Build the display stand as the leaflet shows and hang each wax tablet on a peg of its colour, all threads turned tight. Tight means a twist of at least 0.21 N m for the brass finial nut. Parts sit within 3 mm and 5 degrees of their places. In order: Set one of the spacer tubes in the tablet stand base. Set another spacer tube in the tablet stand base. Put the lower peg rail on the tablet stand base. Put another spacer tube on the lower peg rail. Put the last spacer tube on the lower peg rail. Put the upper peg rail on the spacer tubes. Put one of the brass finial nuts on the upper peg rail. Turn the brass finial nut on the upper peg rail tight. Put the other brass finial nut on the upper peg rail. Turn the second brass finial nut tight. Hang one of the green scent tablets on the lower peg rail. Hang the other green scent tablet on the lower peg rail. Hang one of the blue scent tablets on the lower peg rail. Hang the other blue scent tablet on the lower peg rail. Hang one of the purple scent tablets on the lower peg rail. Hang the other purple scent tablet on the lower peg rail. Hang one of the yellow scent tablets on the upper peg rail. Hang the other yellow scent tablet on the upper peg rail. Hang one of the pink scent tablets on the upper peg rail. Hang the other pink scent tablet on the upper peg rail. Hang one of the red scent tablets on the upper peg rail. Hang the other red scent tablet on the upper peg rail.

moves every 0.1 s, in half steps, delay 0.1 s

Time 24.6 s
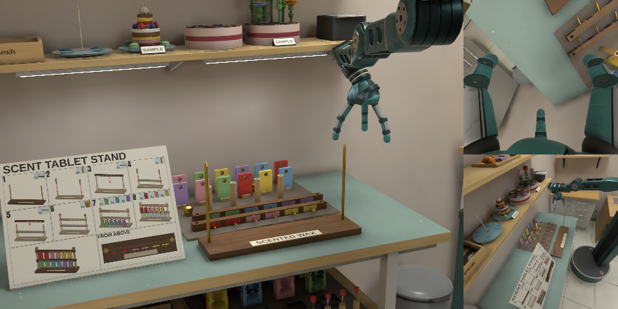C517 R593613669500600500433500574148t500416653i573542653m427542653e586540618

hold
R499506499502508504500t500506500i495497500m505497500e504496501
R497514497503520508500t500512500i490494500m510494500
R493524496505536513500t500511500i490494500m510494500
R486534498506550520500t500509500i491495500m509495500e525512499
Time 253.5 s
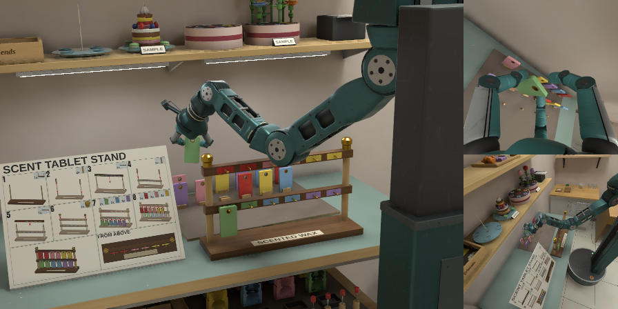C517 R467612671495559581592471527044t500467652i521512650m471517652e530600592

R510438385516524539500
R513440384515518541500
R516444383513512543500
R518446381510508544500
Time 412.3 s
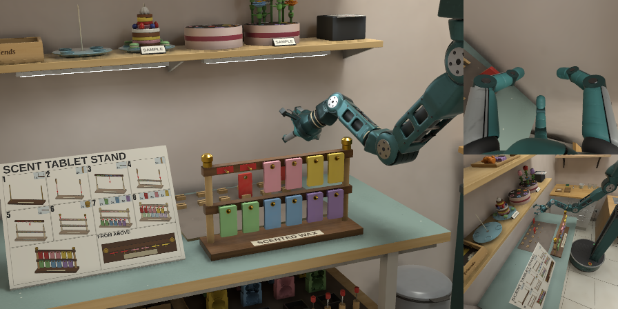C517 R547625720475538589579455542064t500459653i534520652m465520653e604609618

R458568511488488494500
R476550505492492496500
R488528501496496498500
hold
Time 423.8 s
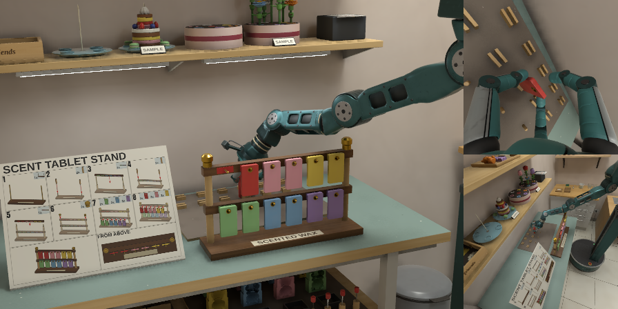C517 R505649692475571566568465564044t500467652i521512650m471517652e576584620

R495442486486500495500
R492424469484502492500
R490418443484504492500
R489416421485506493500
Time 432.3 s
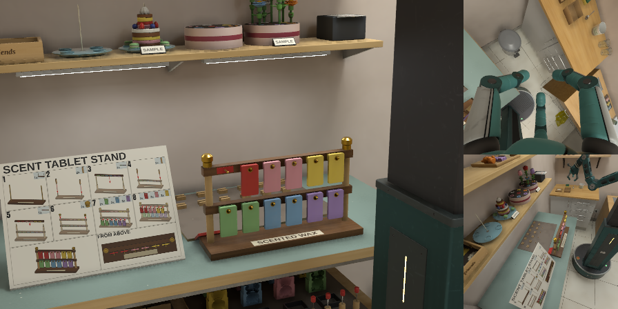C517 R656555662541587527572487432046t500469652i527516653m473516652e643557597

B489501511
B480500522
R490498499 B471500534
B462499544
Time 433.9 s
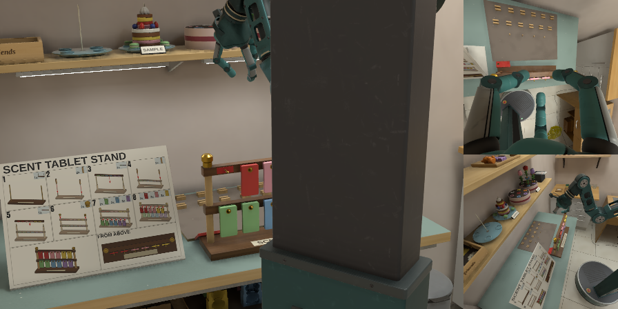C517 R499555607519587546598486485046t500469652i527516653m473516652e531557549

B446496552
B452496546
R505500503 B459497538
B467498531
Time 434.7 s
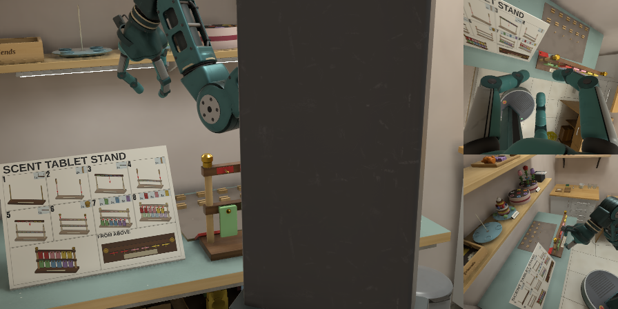C517 R454555562508587549599486508046t500469652i527516653m473516652e495557510

B510499514
B518499529
B525500546
R499500502 B532501559
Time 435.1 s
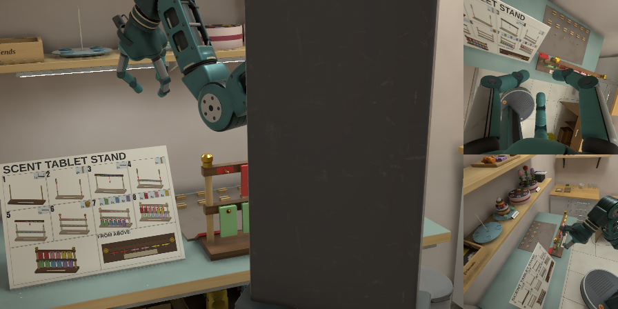C517 R453555564506587549598487511046t500469652i527516653m473516652e495557512

R496500500 B538502568
B543503574
R499502502 B547503580
B549504583
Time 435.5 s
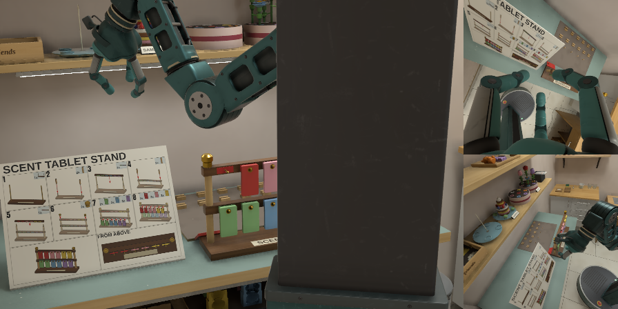C517 R436555563497587549595487529046t500469652i527516653m473516652e488557519

B551505585
B551505584
B550505579
B547505574
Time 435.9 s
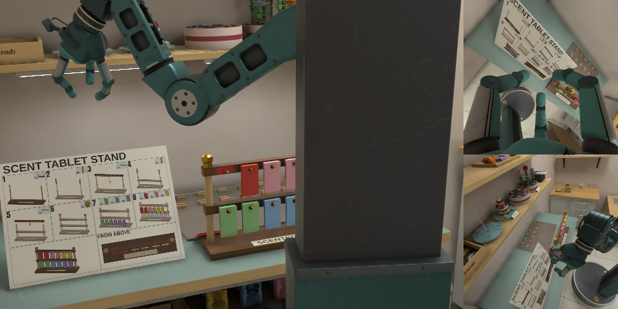C517 R417555557485587547585487551046t500469652i527516653m473516652e478557526

B543504567
B537504556
B531503546
R502498496 B525503535
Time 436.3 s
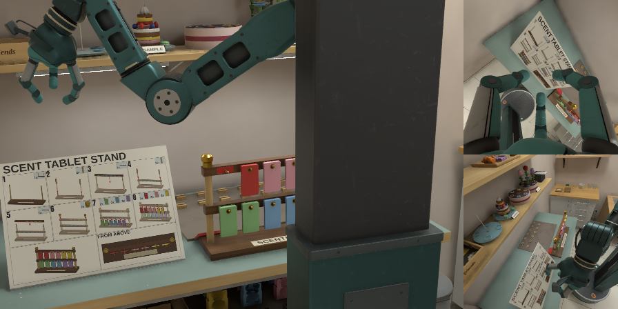C517 R402555548476587543573487567046t500469652i527516653m473516652e468557530

B517502522
R502498499 B508502510
R503498501
hold
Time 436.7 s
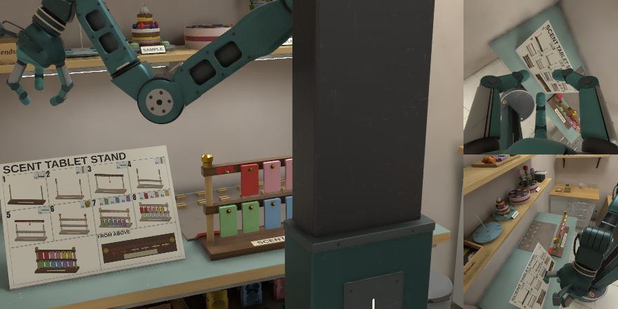C517 R398556546474587542569487571046t500469652i527516653m473516652e463557532

hold
hold
hold
hold
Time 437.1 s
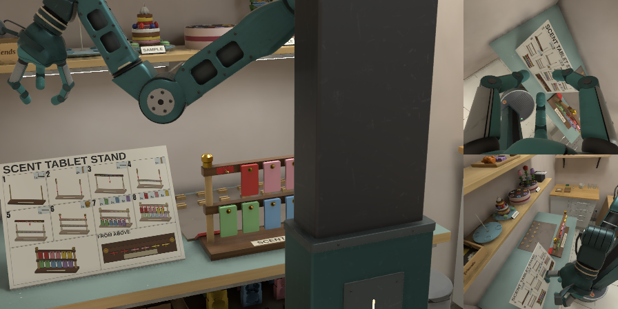C517 R398555546474587542569487571046t500469652i527516653m473516652e463557532

hold
hold
B500500500
E491501
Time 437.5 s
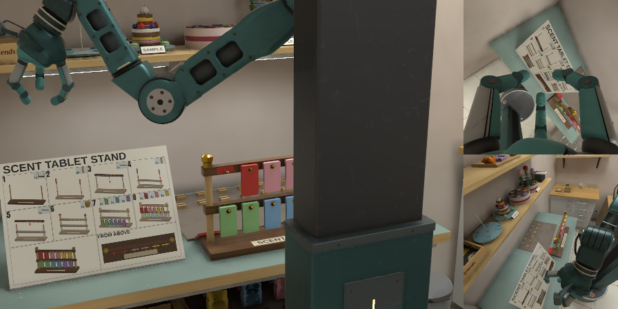C517 R398555546474587542569487571046t500469652i527516653m473516652e463557532

E468506
E435511
E402517
E378521
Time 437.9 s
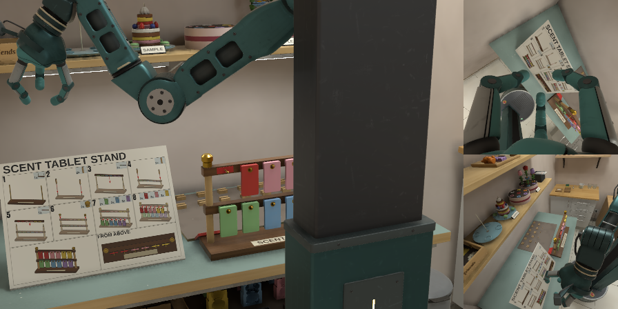C517 R398555546474587542569487571046t500469652i527516653m473516652e463557532

E369523
E374523
E394519
E427513
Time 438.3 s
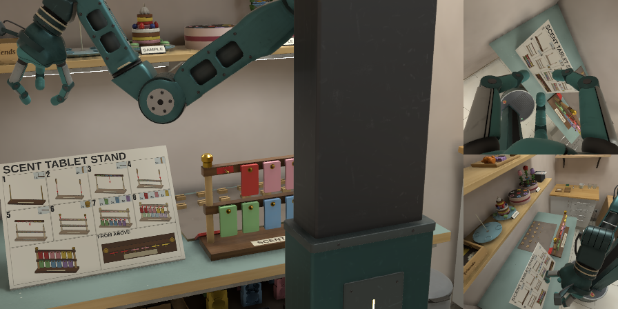C517 R398555546474587542569487571046t500469652i527516653m473516652e463557532

hold
hold
hold
hold
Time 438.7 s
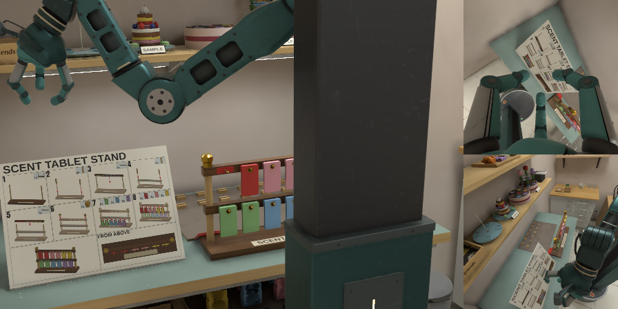C517 R398555546474587542569487571046t500469652i527516653m473516652e463557532

hold
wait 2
R514508516498500502500t500494500i505503500m495503500
R531520535497500504500t500489500i509505500m490506500
R551534562495498505500t500484500i514508500m486508500
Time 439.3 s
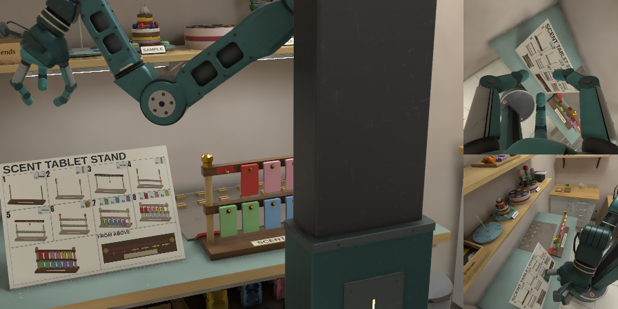C517 R400557548473587541569488571052t500466653i529517653m471517652e464558533

R567544581493498507500t500483500i515509500m485509500
R575548592493498507500t500482500i516510500m484509500
R577550593495496505500t500486500i513508500m487508500
R579550591495494505500
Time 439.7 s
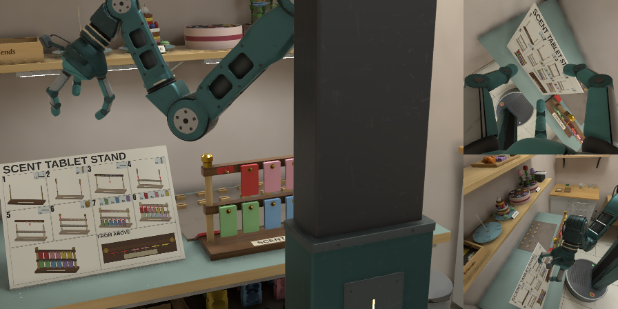C517 R414566566467587537568495573092t500445653i547527653m453527653e476569544

R580550589493494505500i504502499
R581550589493496505500
R583550590493498503500
R584552588494500501500
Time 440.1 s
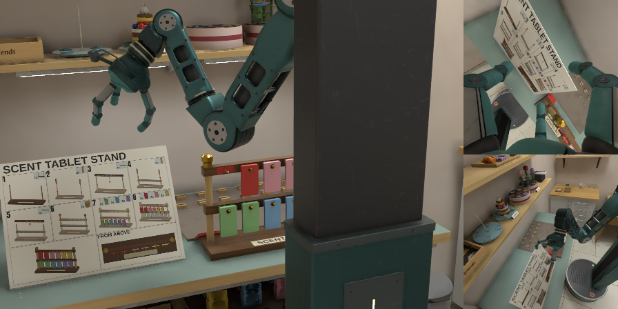C517 R432577585462587531565501576105t500439653i552530652m447530652e495579555

R586554584494500501500
R587556580492502501500
R588558576492502501500
R586562574492504501500
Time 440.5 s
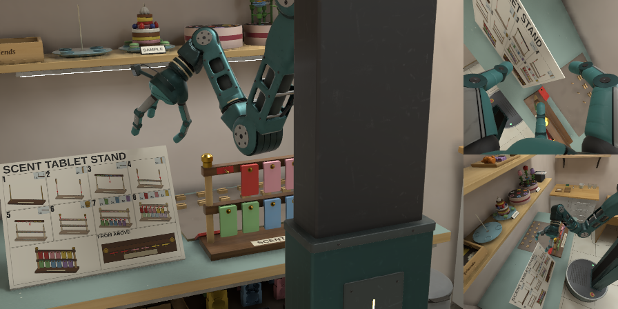C517 R451589603461588526565507575105t500439653i553530652m447530652e510583560

R584570570490504500500
R581580565488504500500
R574590558486506496500
R558602545485506490500
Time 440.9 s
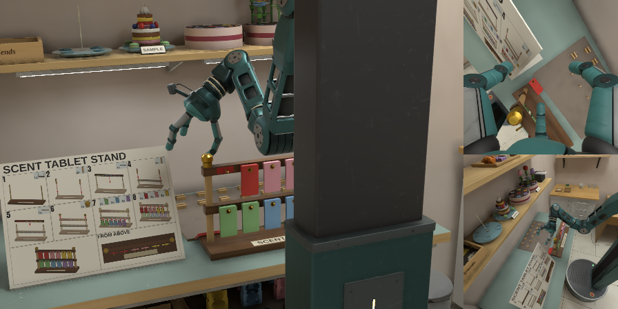C517 R469606618460590519567514573105t500439653i553530652m447530652e521585563

R543612535484504485500
R527620520485500479500
R513626508488498472500
R501624496493492467500
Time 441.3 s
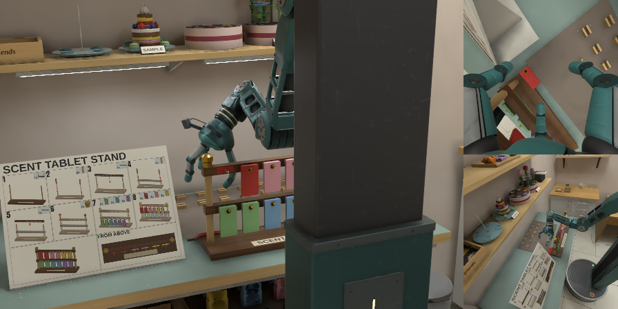C517 R478631624472596508570514570105t500439653i553530652m447530652e523583567

R494614489497488465500
R492586487502488472500
R492556489503490480500
R495528495503494490500
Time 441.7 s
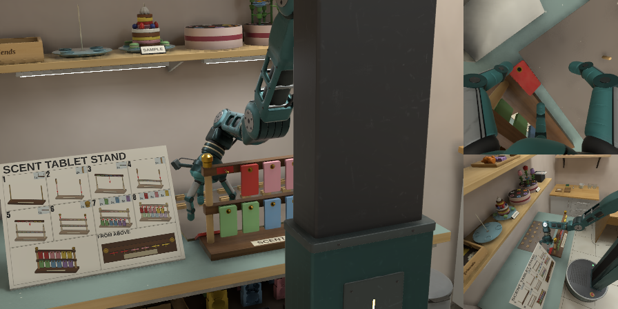C517 R477653622494600506566500575105t500439653i553530652m447530652e516578572

hold
R500500498500500500500
hold
R500502500
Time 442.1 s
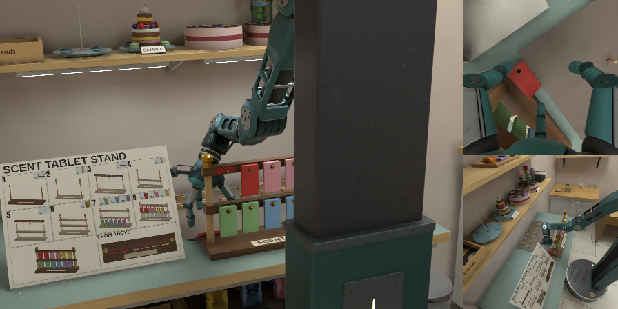C517 R477655622496600506564497576105t500439653i553530652m447530652e514577573

R500514498
R503528494502502502500
R503534492
R503534492502502502500
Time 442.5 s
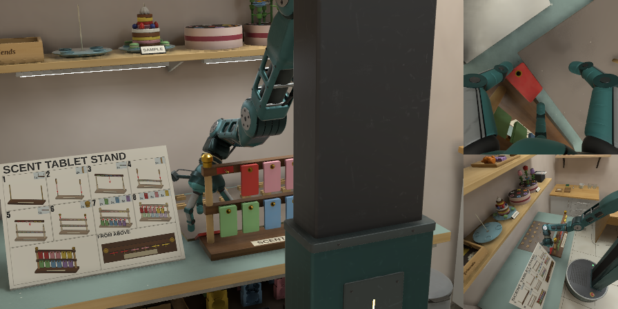C517 R477658621496600507565497576105t500439653i553530652m447530652e514577573

R501526496
R501522496t500505500i497498500m503498500
R500512500t500507500i492496500m508496500
Rt500506500i490494500m510494500
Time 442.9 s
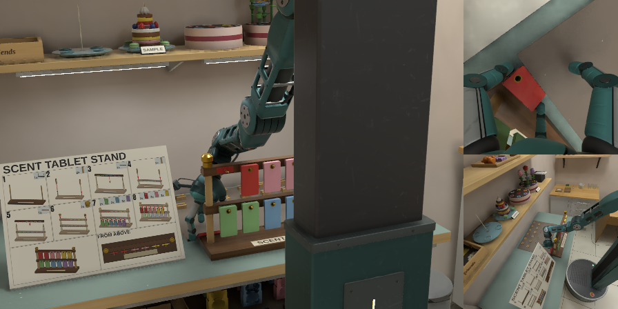C517 R478665620495600508566498575102t500442653i551530652m448530652e514576575

R500500500t500508500i495497500m505497500
Rt500496500i496498500m499500500
Rt500501500i495497500m507496500
Rt500507500i488493499m514492499
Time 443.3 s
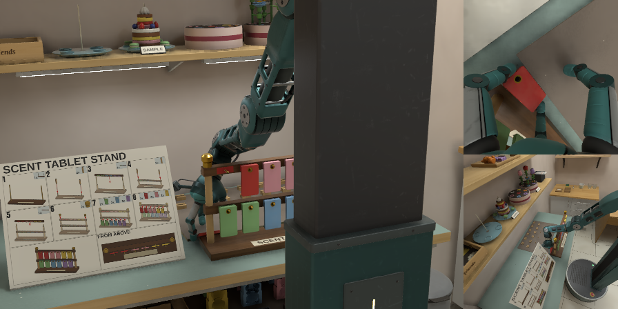C517 R478665620495600508566498575092t500444653i544525652m452528652e514576575

Rt500513499i484491497m519489497
R500498500t500513499
R500490502t500518497i489493497m520488496
R497480504t500518498
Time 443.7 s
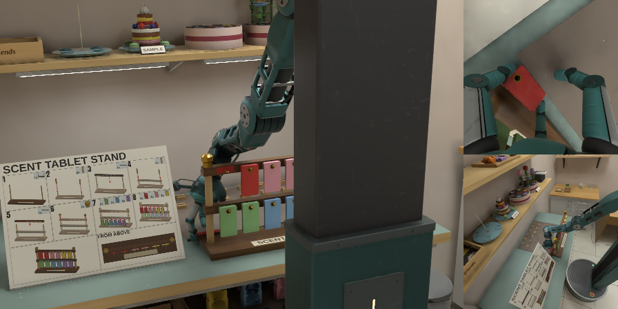C517 R478665620495600508566498575078t500444653i529517650m455526652e514576575

R497470506t500516498i497498500m519488497
R497464508t500513499i503502501m516490498
R498460512t500510500i507504503m513492499
R498462512t500507499i509505502m510494499
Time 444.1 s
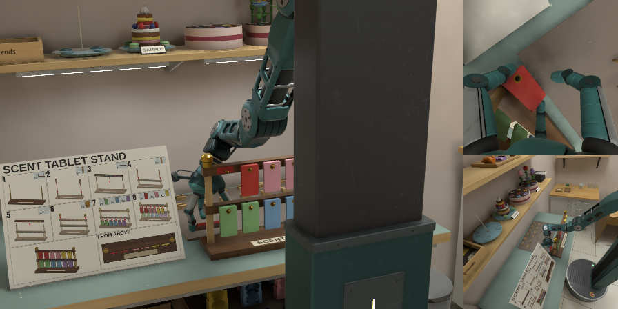C517 R477658622495600508566497575075t500445652i526515649m455526652e515577573

R497478506t500506500i508505502m509494499
R498492502t500508500i503502501m511493499
Rt500512499i497498499m515491498
Rt500517498i491495497m519488496
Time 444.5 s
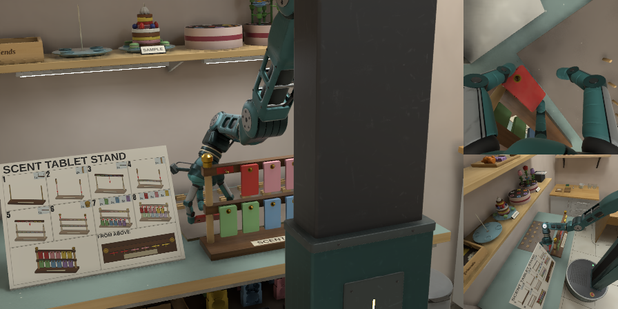C517 R477654623495600508566498575082t500444652i534519652m455526652e515578573

R502498502502498500500t500517498i490494497m520487496
R507484509505490507500t500516499i494497499m519488497
R511466518510482514500t500513499i501500501m516489498
R516450529521474519500t500510500i506504502m513491499
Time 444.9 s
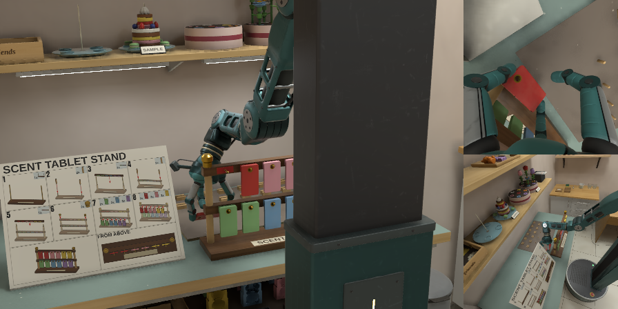C517 R477651624491599510562498579074t500445652i525514649m455526652e516578572

R517436535531466521500t500508500i509505502m510493499
R519430535536464518500t500506500i509505502m508494499
R515430533541466512500t500507500i505503501m509493499
R512434526543468507500t500511499i498499499m513491498
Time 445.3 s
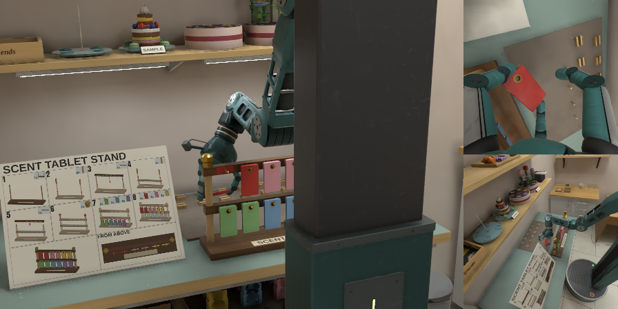C517 R481637632473592528542485590082t500444652i533519652m454526653e521581569

R513436520546468503500t500516498i490494497m519487496
R510438516547468497500t500517498m520487496
R509438509546470493500m520487496
R510442503544470489500t500513499i500500501m517489497
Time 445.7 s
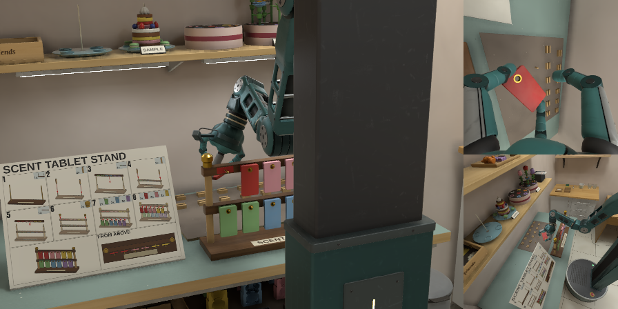C517 R483622637462578550520454586075t500445652i526515649m455526652e524585562

R509448497545470485500t500510500i505503502m513491499
R507450491543470482500t500508500i508505502m510492499
R508452487542470478500t500506500i509505502m508494500
R511458481538470473500t500507500i506503501m508493499
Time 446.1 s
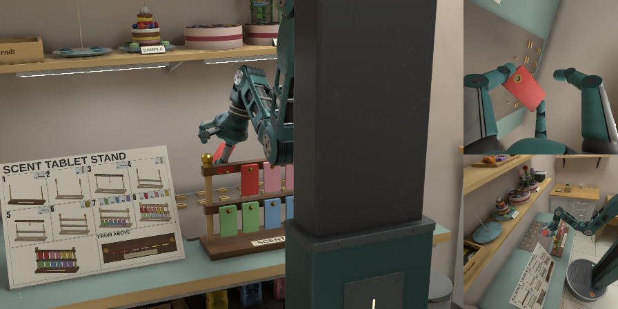C517 R484612637457565563498429571078t500445653i529517651m455526652e525588554

R512462476537470471500t500511499i499499499m513491498
R515464470533470467500t500516498i491495497m519487496
R515468466532470464500t500517498i490494497m520486496
R516474462528472462500m520486496
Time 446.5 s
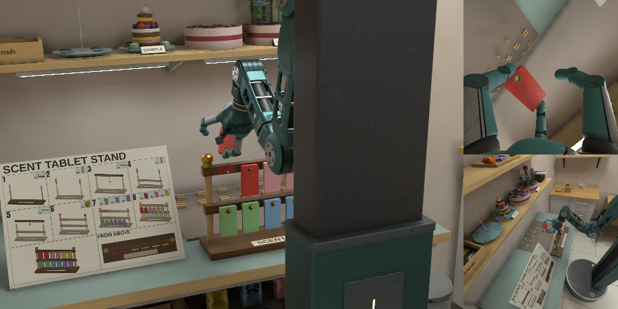C517 R488602631455555570462417541077t500445652i529517650m455526652e526591546

R518478458524472459500t500514499i499500500m517488497
R521482455521472457500t500511499i505503502m513490498
R524486451519472454500t500508500i508505503m510492499
R526492449515472454500t500506500i509505502m508493499
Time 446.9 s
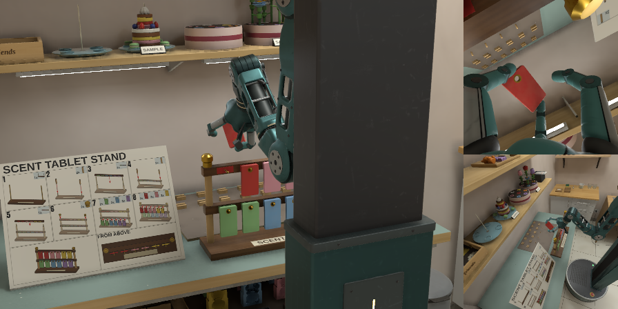C517 R492597621457557570431429515076t500445652i527516650m455526652e528592538

R529496446511474453500i507504501m507493499
R529502444508474451500t500509500i501501500m510492499
R529508444504474450500t500514499i494496499m515488498
R527516443499476451500t500517498i489494497m519486496
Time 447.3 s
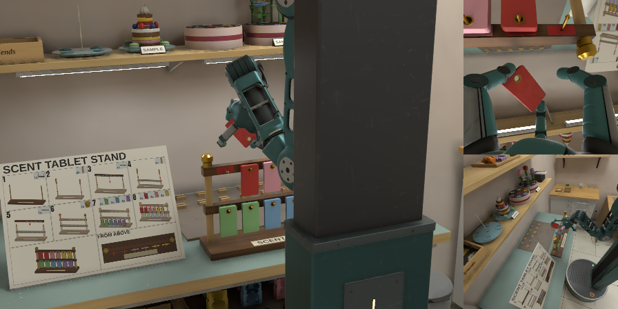C517 R499597609465566567409458494082t500444653i534520652m455526652e532593529

R527522443495476451500m520486496
R525528443493474450500t500515499i496498499m518487497
R525536445491474450500t500512499i503502501m515489498
R524546449491476450500t500509499i507504502m511491498
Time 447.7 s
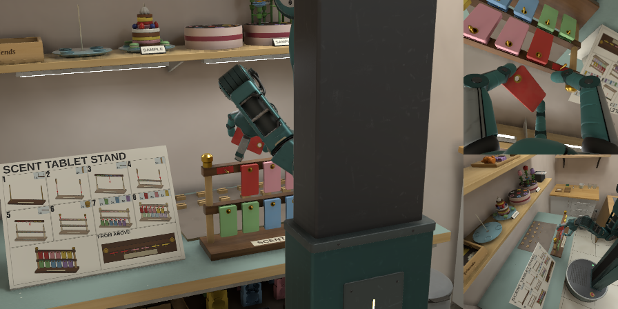C517 R504602598478577560403489478074t500445652i525514649m455526652e539593522

R523554455491480450500t500507500i509505502m509492499
R524566461494482448500t500506500i508505502m507493500
R525578469497486451500t500508500i503502501m509492499
R528588478502492458500t500512499i496498499m513489498
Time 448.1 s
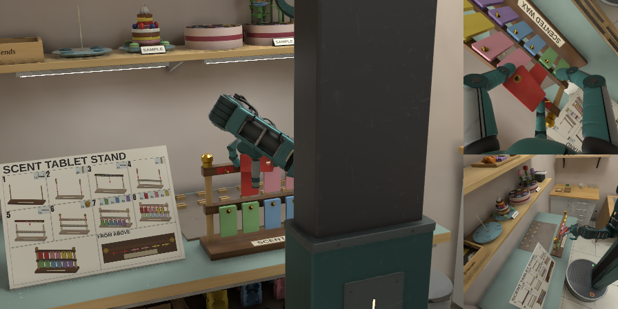C517 R511616586504584554412529461082t500444652i534520652m454526652e548591519

R532590487507498465500t500516498i490494497m519486496
R537588494512504472500t500517498i490494497m520485496
R539584498515506478500t500515499i495497499m518486497
R535566499514506486500t500512500i502501501m515488498
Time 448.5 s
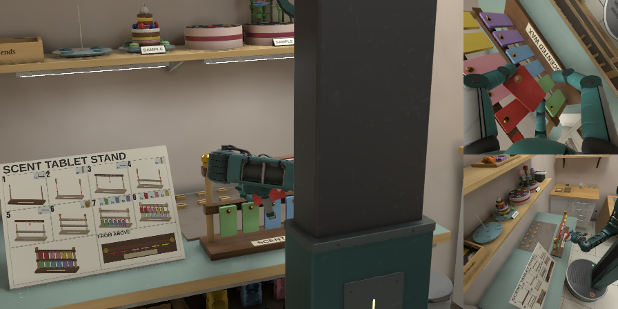C517 R519635584525576560423553465074t500445652i525515649m455526652e552591520

R528546500511504492500t500509500i507504502m511490499
R516524500t500507500i509505502m509492499
Rt500506499i508504501m507492499
Rt500509499i502501500m510490498
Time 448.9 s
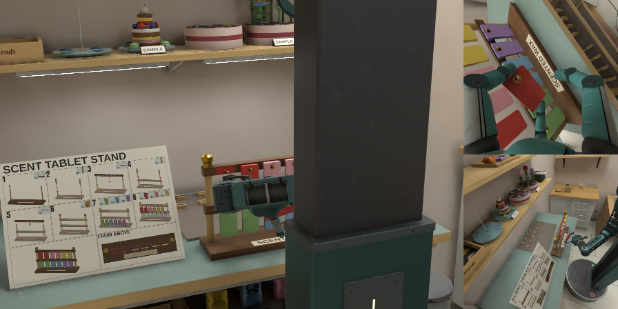C517 R524644584530570564425559470080t500445653i532518651m454526652e551591520

Rt500513499i495497499m515488498
R500500500t500517498i490494497m519485496
R500510500m519485497e498510500
R500522500t500515499i496498499m517486497e498522500
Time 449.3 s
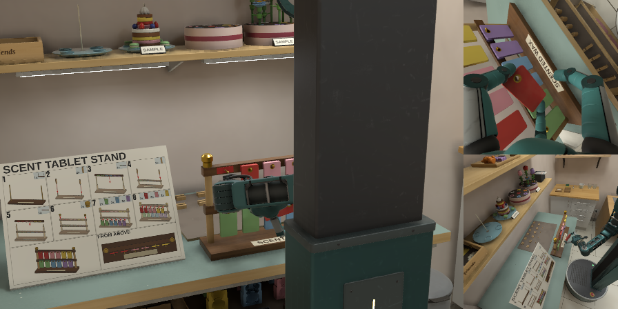C517 R524644584530571564425559470076t500445652i527516650m455526652e552591520

R500526500t500512500i503502502m514488498e500528500
R500518500t500509500i507504503m510490499e500520500
Rt500506500i510506502m507493499
Ri508505501m506493499
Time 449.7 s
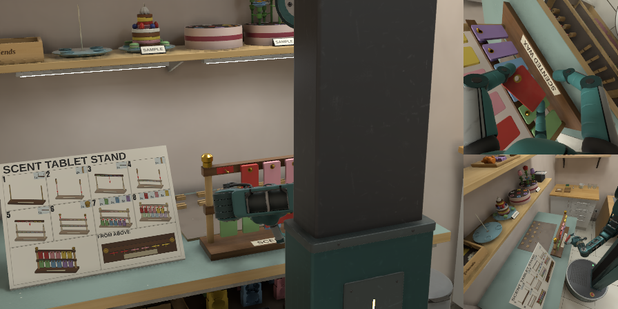C517 R524648584530571564425559470078t500445652i529517651m455526652e552595520

Rt500508500i503502500m509492499
Rt500512499i496498499m514489498
Rt500516498i489494497m519486496
R496496501501496494500t500517498m520485496
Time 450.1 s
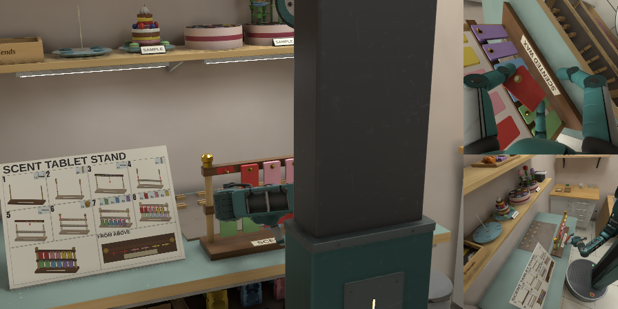C517 R524648584530571564425559470080t500445652i532519651m454526652e552595520

R490490502500490484500t500515499i494497499m519486497
R481482503500482474500t500512499i501501501m516488498
R473474504502472462500t500509500i506504502m512490499
R467468501505470454500t500507500i509505502m509491499
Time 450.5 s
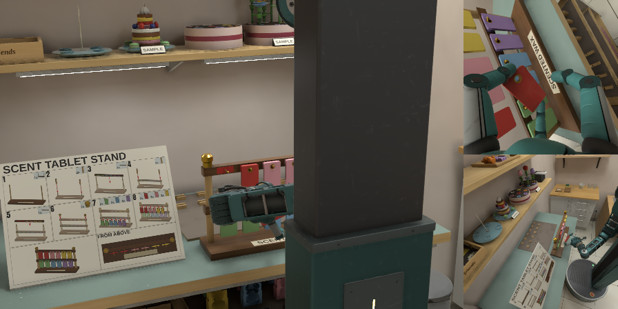C517 R521645585534566567438570463075t500445652i526515650m455526652e550596522

R465466501506472450500t500506500i508505502m507493499
R464466499508474449500t500507500i504503501m509492499
R462466496512476449500t500512499i497498499m513489498
R462466494516480450500t500516498i490494497m519486496
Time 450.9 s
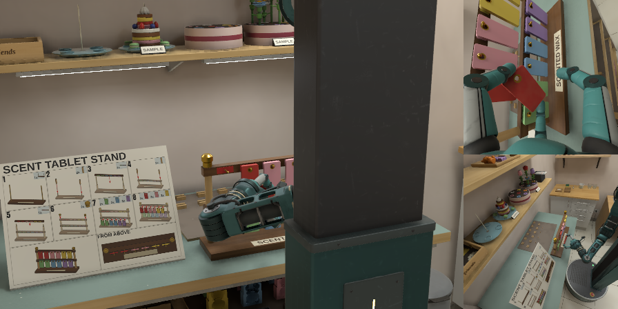C517 R514637585540547578478588458082t500445653i534520652m454526652e546597526

R463466492518484448500t500517498m520485496
R461466492520486448500t500515499i494497499m518486497
R458466498520490448500t500512499i502501501m515488498
R463474506517494452500t500509500i507504502m511490499
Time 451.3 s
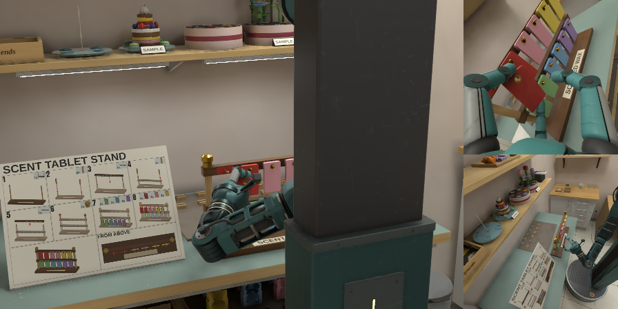C517 R505629584544518588519594471074t500445652i525514649m455526652e539598527

R473484518512498461500t500507500i509505502m509491499
R483492522508500475500t500506500i508505502m507493500
Rt500507500i504502501m509492499
Rt500511499i497498499m513489498
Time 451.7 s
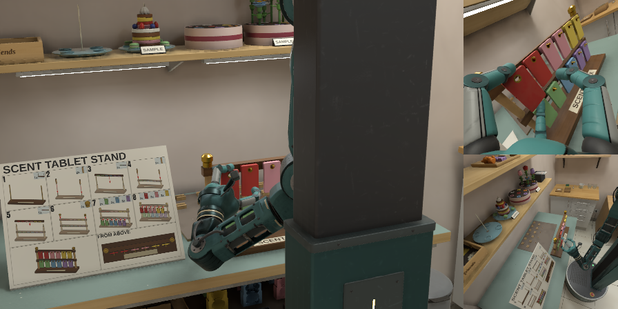C517 R500625587545499589542588479082t500445652i534519652m454527652e531598527

Rt500516498i490494497m519486496
R500500500t500517498i490494497m520485496
R499500504t500515499i494497499m519486497
R498500512t500512500i502501501m515488498
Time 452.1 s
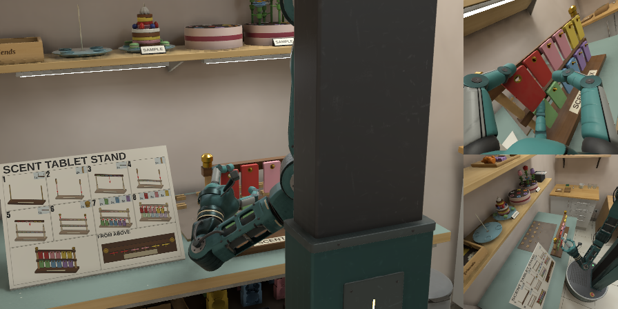C517 R500625587545500589542588479075t500446652i525515649m455526652e531598527

R497500518t500509500i507504502m511490499
R494500523t500507500i509505502m509492499
R492500525t500506499i508504501m507492499
R491502521t500508499i503502500m510491499
